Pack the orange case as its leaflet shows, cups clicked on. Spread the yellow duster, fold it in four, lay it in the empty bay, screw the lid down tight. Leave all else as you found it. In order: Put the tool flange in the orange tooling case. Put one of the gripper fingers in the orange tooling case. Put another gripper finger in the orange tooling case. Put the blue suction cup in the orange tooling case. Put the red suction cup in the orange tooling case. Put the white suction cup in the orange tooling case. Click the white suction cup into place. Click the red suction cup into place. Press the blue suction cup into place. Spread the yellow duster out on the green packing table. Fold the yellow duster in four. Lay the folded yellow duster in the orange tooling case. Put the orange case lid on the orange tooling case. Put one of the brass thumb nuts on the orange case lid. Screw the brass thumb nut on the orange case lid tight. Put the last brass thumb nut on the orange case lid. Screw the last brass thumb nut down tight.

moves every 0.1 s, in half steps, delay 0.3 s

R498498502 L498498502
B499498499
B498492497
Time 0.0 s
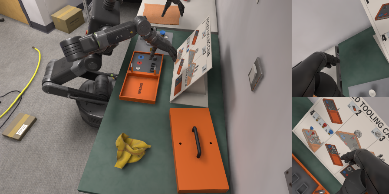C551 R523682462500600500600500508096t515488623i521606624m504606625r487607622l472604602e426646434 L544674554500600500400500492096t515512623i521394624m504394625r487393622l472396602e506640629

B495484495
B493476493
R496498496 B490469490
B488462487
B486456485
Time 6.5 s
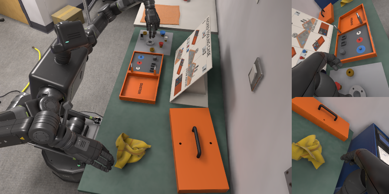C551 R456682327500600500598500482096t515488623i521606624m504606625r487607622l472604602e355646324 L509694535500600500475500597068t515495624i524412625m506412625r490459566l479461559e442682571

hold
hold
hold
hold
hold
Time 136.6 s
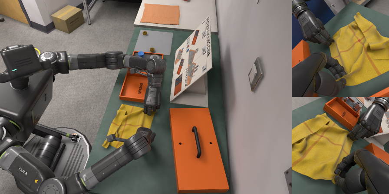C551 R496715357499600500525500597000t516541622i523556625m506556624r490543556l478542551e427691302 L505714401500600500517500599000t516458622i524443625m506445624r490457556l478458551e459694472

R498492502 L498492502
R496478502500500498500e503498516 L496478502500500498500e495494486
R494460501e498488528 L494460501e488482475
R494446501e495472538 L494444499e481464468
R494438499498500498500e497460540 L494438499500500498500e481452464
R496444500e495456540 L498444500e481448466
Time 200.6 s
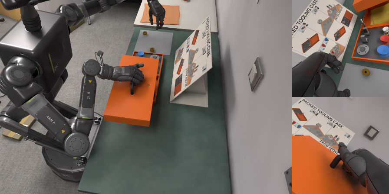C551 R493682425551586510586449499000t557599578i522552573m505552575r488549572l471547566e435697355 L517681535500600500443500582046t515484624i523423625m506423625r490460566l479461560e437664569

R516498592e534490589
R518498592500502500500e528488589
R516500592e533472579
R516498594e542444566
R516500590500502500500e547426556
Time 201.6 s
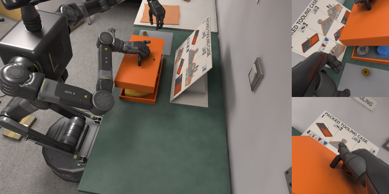C551 R501685469551585508586449496000t557599578i522552573m505552575r488549572l471547566e453684389 L517681535500600500443500582046t515484624i523423625m506423625r490460566l479461560e437664569

R496532498e508480495
R496514498e506484499
Re502492502
hold
hold
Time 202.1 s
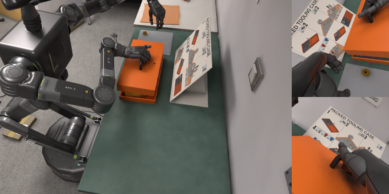C551 R502696472551585508586449496000t557599578i522552573m505552575r488549572l471547566e456678389 L517681535500600500443500582046t515484624i523423625m506423625r490460566l479461560e437664569

hold
hold
R498496498
R498498498
R500500498
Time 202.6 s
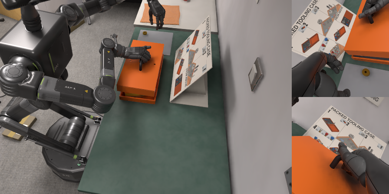C551 R502696472551585508586449496000t557599578i522552573m505552575r488549572l471547566e456677389 L517681535500600500443500582046t515484624i523423625m506423625r490460566l479461560e437664569

R500502498
R500504498
R500506498
R500508498
R498510498
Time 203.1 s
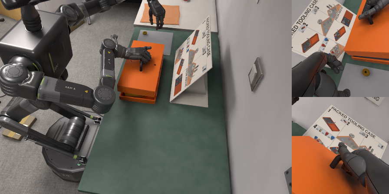C551 R502697472551585508586449496000t557599578i522552573m505552575r488549572l471547566e455678389 L517681535500600500443500582046t515484624i523423625m506423625r490460566l479461560e437664569

R496508498
R496504498
hold
hold
hold
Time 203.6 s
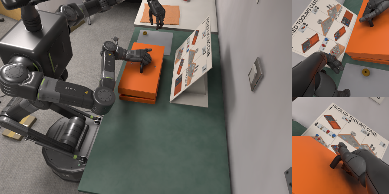C551 R503701471551585508586449496000t557599578i522552573m505552575r488549572l471547566e455680389 L517681535500600500443500582046t515484624i523423625m506423625r490460566l479461560e437664569

R496498498
R496504498
R496510500
R498510500e500502502
R498510500
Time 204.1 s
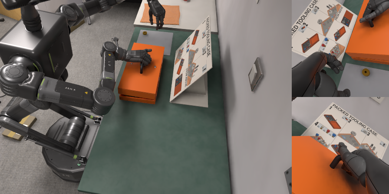C551 R503702471551585508586449496000t557599578i522552573m505552575r488549572l471547566e455680388 L517681535500600500443500582046t515484624i523423625m506423625r490460566l479461560e437664569

R496506498
R496502498
hold
hold
Lt500501501i500498501m500501500
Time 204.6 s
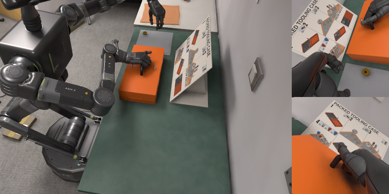C551 R503704472551585508586449496000t557599578i522552573m505552575r488549572l471547566e454681388 L517681535500600500443500582046t515484624i523423625m506423625r490460566l479461560e437664569

Lt500507502i499491502m499509497
Lt500517501i496483501m499525480
Lt500523499i493480499m499531460
Lt500521498i494481497m500520461
Lm501507475
Li498496498m501501489
Lm500501494
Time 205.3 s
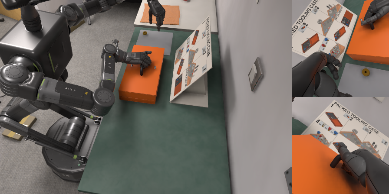C551 R503704472551585508586449496000t557599578i522552573m505552575r488549572l471547566e454681388 L517681535500600500443500582061t515504625i518402626m505453594r490460566l479461560e437664569

Lm500501496
hold
R498500498i500500502m500500502r500500502l500500501 L496498496500496500500t500491501i499504500
Rt503499501i500502511m500502513r500505514l500504510 L497504494500490500500t500485501i499509500
Rt506497502i500515524m500517528r500515525l499511519 L495510490500480500500t500485501i500509500
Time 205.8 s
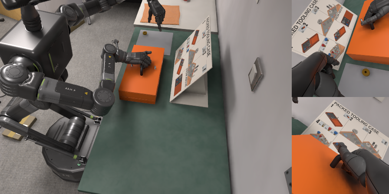C551 R503704472551586508586449496000t557599578i522552573m505552575r488549572l471547566e454681389 L517681535500600500443500582070t515512623i515399625m506456575r490460566l479461560e437664569

R498498498t507497501i500521526m500523529r499520525l498517520 L493516487500470500500t500488500
Ri500517515m500524519 L491518483500462500500t500487500i500507499
R498498498502500500500i501513507m500516509r499511506l499509505 L491520483500460500500t500488500i500510500
Rm500511505r500507503 L494522481500458500500t500495500i500511500
Rm500509503 L494522481500458500500t500497500i500505500
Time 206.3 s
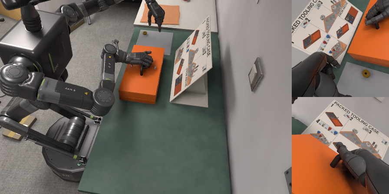C551 R503704471551585508586449496000t562597579i522564597m505565601r488562597l470557584e454681388 L517683533500600500433500575047t515495624i515410626m506457575r490460566l479461560e434663571

L494520481500460500500t500502500i500500499
Rr500501501 L492520481500460498500t500496500i500504500m500500499r500500499l500500499
R498498500m500497499 L492522481500458498500t500501500i500502500r499500500l501500500
Rm500495499 L492522481500458500500t500497500i500503500
Rm500495499 L494522481498460500500t500499500i499500500r500500501
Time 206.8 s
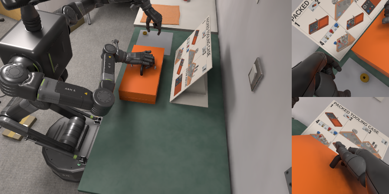C551 R503704471551585509586449496000t564596579i523577604m505586611r487574604l469566589e454681388 L515690529499600500410499544033t515486624i515420625m506457575r490460566l479461560e426658575

L494520481500460500500t500499500i500499500
R498498498 L494522481500458500500i500499500
L494520481500458500500
Rm500498500 L493518483500462500500
R498496498 L493516485500470500500i500501500
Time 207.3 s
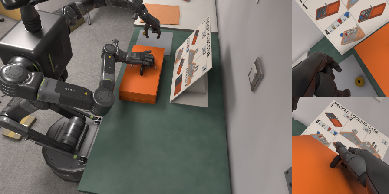C551 R503704472551585508586449496000t564596579i523577604m505582610r487575604l469566589e454681388 L513695525500600500401500513029t515483624i515423625m506457574r490460566l479461560e427660574

L495510490500480500500
hold
Rm499499499
Lm500500501
hold
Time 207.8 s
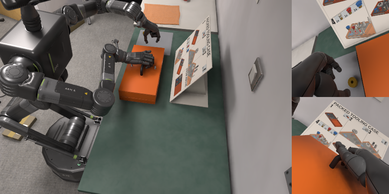C551 R503704471551585509586449496000t564596579i523577604m505580610r487575604l469566589e454681388 L512700522500600499401500484029t515483625i515423625m506457574r490460566l479461560e431668571

Rm500501500
R498496500
Rm501501501
hold
R498496498
R500496498
hold
R502494498
R502488498
R500476498e508484501
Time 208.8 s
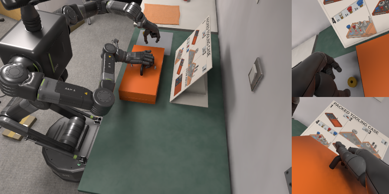C551 R503704472551585509586449496000t564596579i523577604m505580610r487575604l469566589e454681388 L512700522500600499401500484029t515483625i515423625m506457575r490460566l479461560e431668571

R496454498e512474503 Le500492502
R494432495e514466503
R493422491500498500500e518448498
R490428473498498502500e522424476
R489438441495498508500e519416443
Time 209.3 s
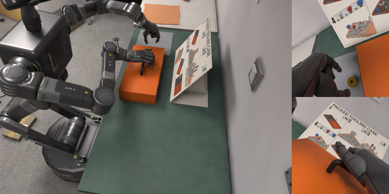C551 R503699471551585509586449496000t564596579i523577604m505580610r487575604l469566589e456678388 L512700522500600499401500484029t515483625i515423625m506457575r490460566l479461560e431668571

R486448412493496511500e507436418
R485454394493494513500e494460403
R483456392493494513500e485472400
R483456392493496513500e479472402
R483456392493496513500e471472401
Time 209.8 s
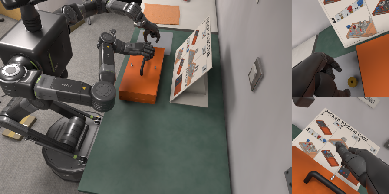C551 R501682459547588507588453500000t564596579i523577604m505580610r487575605l469566589e459661373 L512700522500600499401500484029t515483625i515423625m506457575r490460566l479461560e431667571

R483460392493496513500e464474403
R483464392493496511500e456478404
R482476390495496512500e446486405
R480486386497498512500e434494404
R478494386499500510500e424498405
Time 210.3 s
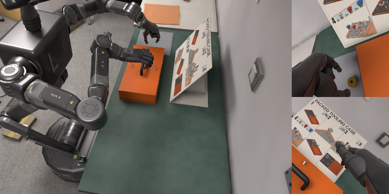C551 R497673432536593504593464506000t564596579i523577604m505580610r487575605l469566589e451655348 L512700522500600499401500484029t515483625i515423625m506457575r490460566l479461560e431667571

R480498406499500508500
R489498447
hold
hold
hold
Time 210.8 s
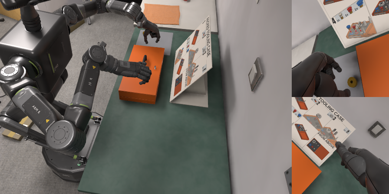C551 R492671407529596502595471508000t564596579i523577604m505580610r487575605l469566589e437654330 L512700522500600499401500484029t515483625i515423625m506457575r490460566l479461560e431667571

hold
hold
R498500496
hold
hold
hold
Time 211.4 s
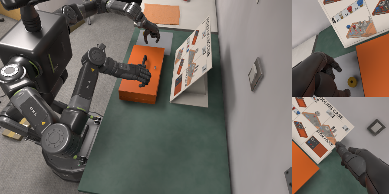C551 R492671405528596502596472508000t564596579i523577604m505580610r487575605l469566589e435654328 L512700522500600499401500484029t515483625i515423625m506457575r490460566l479461560e431667571

R490498455500500504500
R482498410499500506500
R476498381501502508500
R476498381501500510500
R478498384499500510500e394486445
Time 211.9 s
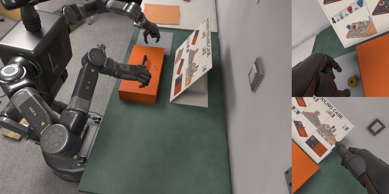C551 R492671400527596502596473508000t564596579i523577604m505580610r487575605l469566589e428654323 L513701522500600499401500484029t515483625i515423625m506457575r490460566l479461560e431667571

R480498390499500510500
R482498408
R486496433499500506500
R491498461
hold
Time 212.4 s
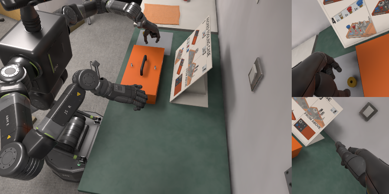C551 R487671374520598502598480508000t564596579i523577604m505580610r487575605l469566589e407653311 L512700522500600499401500484029t515483625i515423625m506457575r490460566l479461560e431667571

hold
hold
hold
hold
R500498502
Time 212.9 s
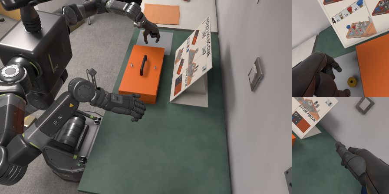C551 R485671365517599501598483508000t564596579i523577604m505580610r487575605l469566589e399652309 L512700522500600499401500484029t515483625i515423625m506457575r490460566l479461560e431667571

hold
hold
hold
L498508500
L500520498
L500534498
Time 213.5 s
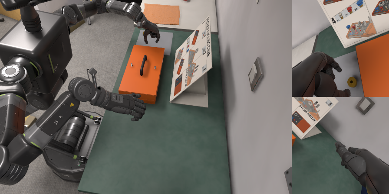C551 R485671365517599501598483508000t564596579i523577604m505580610r487575605l469566589e400652309 L512700522500600499401500484029t515483625i515423625m506457575r490460566l479461560e431667571

L500542498
L500544500
L500540500
L500532500
L498522500
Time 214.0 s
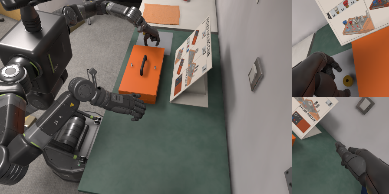C551 R485671365517599501598483508000t564596579i523577604m505580610r487575605l469566589e400652309 L512708521500600500401500484029t515483625i515423625m506457575r490460566l479461560e430669571

L498512500
hold
hold
hold
hold
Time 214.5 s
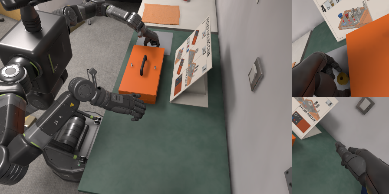C551 R485671365517599501598483508000t564596579i523577604m505580610r487575605l469566589e400652309 L513714522500600500401500484029t515483625i515423625m506457575r490460566l479461560e429671571

hold
L500498500
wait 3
Lt500494500i500506500
Lt500489500i500511500
Lt500488500i500512500
hold
Lt500498499i500504499m500500499r500500499l500500499
Lt501493497i502509497m500500497r500500497l500500498
Lt501487495i502514495l500500497
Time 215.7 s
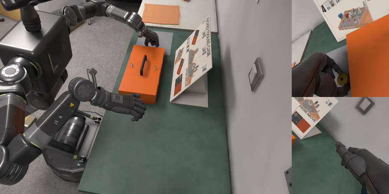C551 R485671365517599501598483508000t564596579i523577604m505580610r487575605l469566589e400652309 L513714522500600499401500484014t515474625i515432626m506457575r490460566l479461560e429671571

Lt501486496i502512496m500500497r500500497
Lt501485496i502513496m500500497r500500497l501499497
Lm500500497r500500497
Lm500500497r500500497l501499498
Lm500500497r500500497l500500498
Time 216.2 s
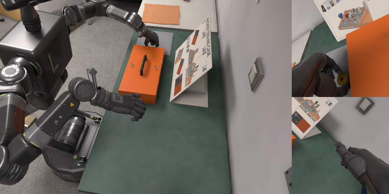C551 R485671365517599501598483508000t564596579i523577604m505580610r487575605l469566589e400652309 L513714522500600499401500484012t515473623i516434625m506457570r490460562l479461556e429671571

hold
L500494500m500500497r500499497l500500498
L500478500502498500500
L498458498
L499432488500494500500m500499498r499499499l500499499
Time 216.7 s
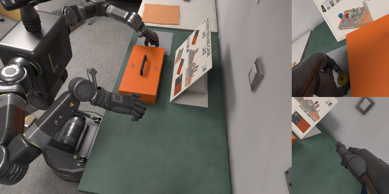C551 R485671365517599501598483508000t564596579i523577604m505580610r487575605l469566589e400652309 L513714522500600499401500484012t515473624i516434625m506456567r490460559l479460553e429671571

L498410476500492500500
L500398460500490500500
L500396450500488500500m500499499r500498499l500499499
L501404442500486500500e585506443
L500416432500482500500e590482440
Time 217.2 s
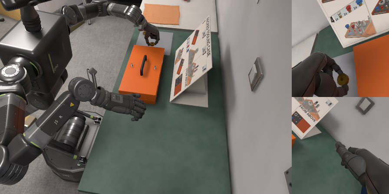C551 R485671365517599501598483508000t564596579i523577604m505580610r487575605l469566589e400652309 L513697518500600500402500478013t515473624i516434625m506455563r490459556l478459552e436672567

L499444418500474502500e592468436
L500470404500468502500e590450432
L501486398500468500500e582424437
L503490400500468500500e572400440
L501494402500470500500e564394429
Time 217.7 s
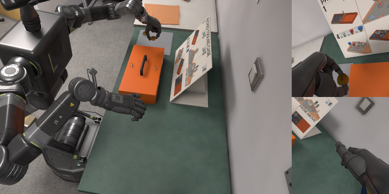C551 R485671365517599501598483508000t564596579i523577604m505580610r487575605l469566589e400652309 L513681502500600499407499463013t515473624i516434625m506455563r490457556l478458551e454670556

L501496396500468500500e560398413
R498498502 L501502398500470500500e553418402
L500512406500474500500e543444403
L499518426500482500500e529466420
L498520450498488498500e517476443
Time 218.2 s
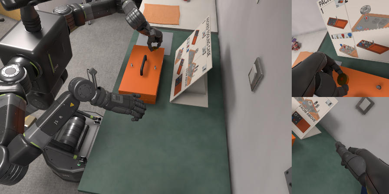C551 R485671365517599501598483508000t564596579i523577604m505580610r487575605l469566589e400652309 L514680476500600500420500439013t515473624i516434625m506455563r490457556l478458551e472648538

L498514474e507480470
L499508492498498500500
hold
Lt502486497
hold
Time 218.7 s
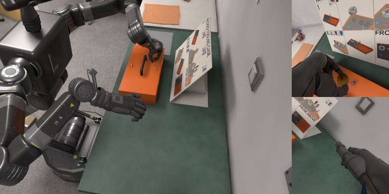C551 R485671365517599501598483508000t564596579i523577604m505580610r487575605l469566589e400652309 L514684461500600500429500430013t515473624i516434625m506455563r490457556l478458551e478638520

hold
hold
L498498504
L497498506
hold
